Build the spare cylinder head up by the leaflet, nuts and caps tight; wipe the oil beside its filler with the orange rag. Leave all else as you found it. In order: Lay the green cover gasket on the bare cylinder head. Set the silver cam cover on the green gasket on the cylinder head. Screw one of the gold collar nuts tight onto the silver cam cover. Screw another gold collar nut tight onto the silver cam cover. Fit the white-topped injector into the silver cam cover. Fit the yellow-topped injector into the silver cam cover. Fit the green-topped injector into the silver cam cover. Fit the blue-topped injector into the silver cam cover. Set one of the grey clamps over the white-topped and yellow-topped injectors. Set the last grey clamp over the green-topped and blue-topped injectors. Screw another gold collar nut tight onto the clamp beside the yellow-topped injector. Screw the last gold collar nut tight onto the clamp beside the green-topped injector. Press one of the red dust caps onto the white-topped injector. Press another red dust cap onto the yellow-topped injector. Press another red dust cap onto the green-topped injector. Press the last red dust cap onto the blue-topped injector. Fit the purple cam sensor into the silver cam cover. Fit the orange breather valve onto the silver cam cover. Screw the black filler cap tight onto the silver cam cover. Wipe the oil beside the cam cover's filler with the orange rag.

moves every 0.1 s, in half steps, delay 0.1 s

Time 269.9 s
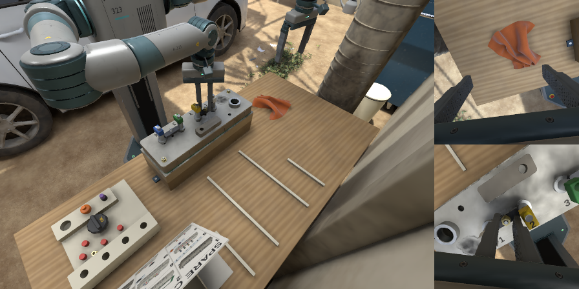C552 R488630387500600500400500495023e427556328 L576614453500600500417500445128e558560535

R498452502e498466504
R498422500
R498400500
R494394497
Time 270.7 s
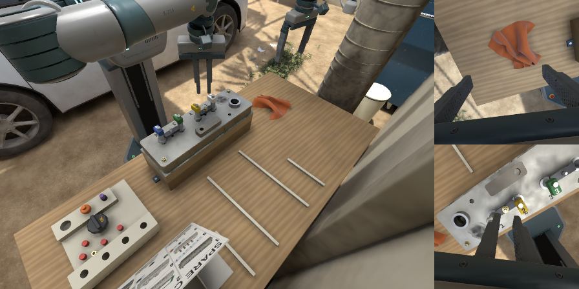C552 R487607385501600500400501495023e421541328 L576614453500600500417500445128e558560535

R411520383502490500500
R402532370500488502500e364536440
R399538367500488502500
R401538368498488502500
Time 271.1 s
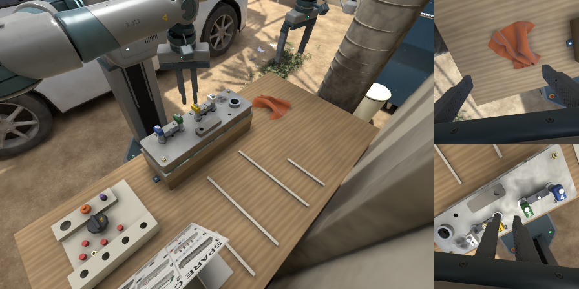C552 R474610366501600500401501489023e400547317 L576614453500600500417500445128e558560535

R400540370500488500500
R399540367500488500500
R399540367500488500500
R399540367498488500497e368540493
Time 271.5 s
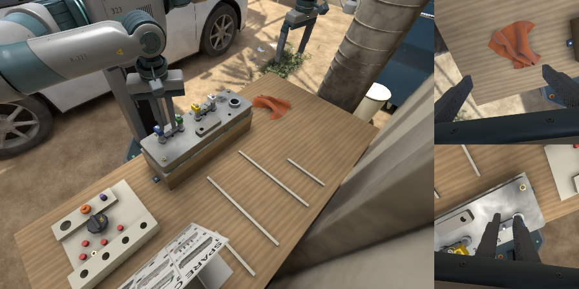C552 R458616344501600501402501482023e376555312 L576614453500600500417500445128e558560535

R401540368498488502500e375534500
R401540368498488502500e382530506
R401540368498488502500e390530511
R401540366498488500500e402530515
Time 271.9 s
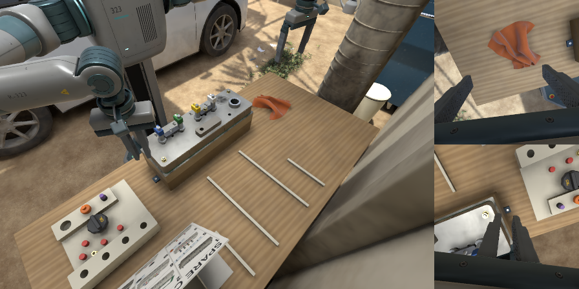C552 R442623322500600501403501475020e355560312 L576614453500600500417500445128e558560535

R401540366498488500500e414528516
R401540368500488500500e423524517
R401538368498488500500e436520517
R402540370498488500500e450518514
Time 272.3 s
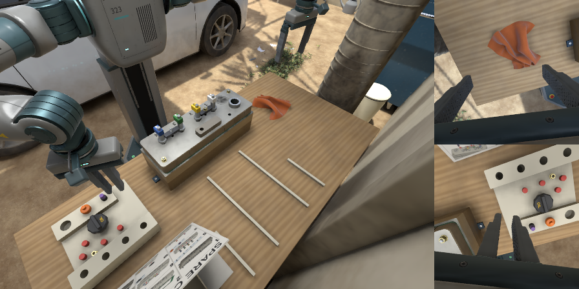C552 R427630300501600501405501469020e341564315 L576614453500600500417500445128e558560535

R406544374498488500500
R416554390498488500500
R432566410
R453582438498494502500
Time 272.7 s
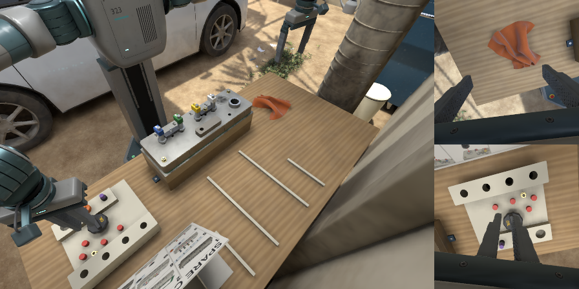C552 R412638280501600501407501462020e335568317 L576614453500600500417500445128e558560535

R474596463
R488608484
R496614496e517536496
R498598502e517530496
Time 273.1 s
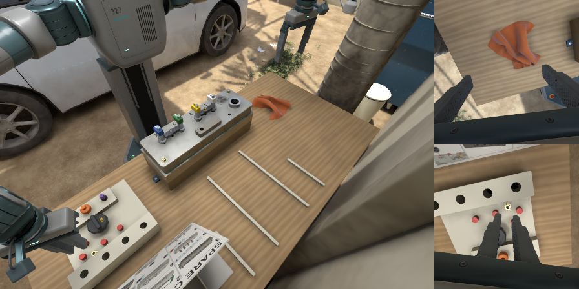C552 R408654273500600501408500461020e336574317 L576614453500600500417500445128e558560535

R500562502
hold
hold
hold
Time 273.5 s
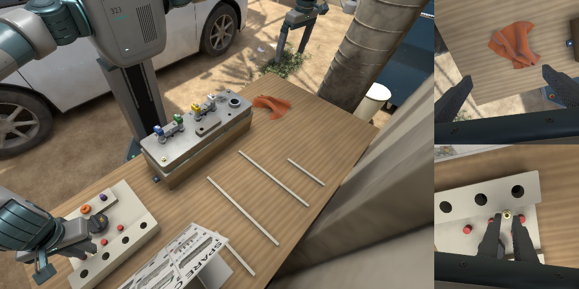C552 R408664273500600500408500461020e337576317 L576614453500600500417500445128e558560535

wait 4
R502498504
hold
hold
hold
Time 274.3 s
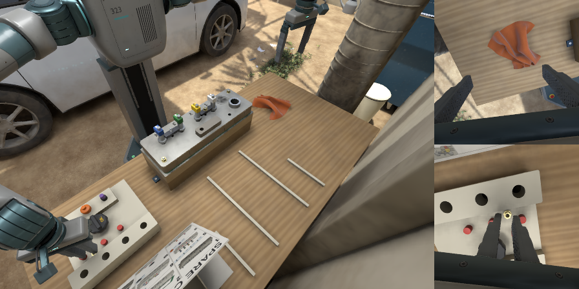C552 R408664274500600500408500461020e337576317 L576614453500600500417500445128e558560535

hold
R496516502
R494534501498500498500
R492542501
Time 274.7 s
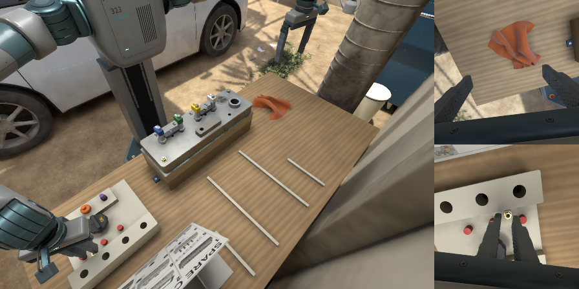C552 R408666274500600500408500461020e337577317 L576614453500600500417500445128e558560535

R494538501
R498530500
R498526502500500500500
R500518500
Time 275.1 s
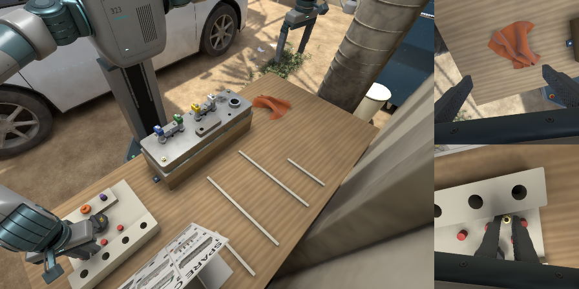C552 R407672274501600500408500461020e338579317 L576614453500600500417500445128e558560535

hold
hold
R498498502500500500480
hold
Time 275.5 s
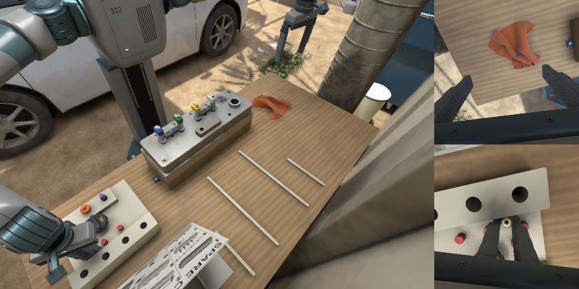C552 R407674273501600500408500461012e338580317 L576614453500600500417500445128e558560535

hold
R500498502
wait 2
R500464504
R501432508500494500500
R513410526500466500500e490466501
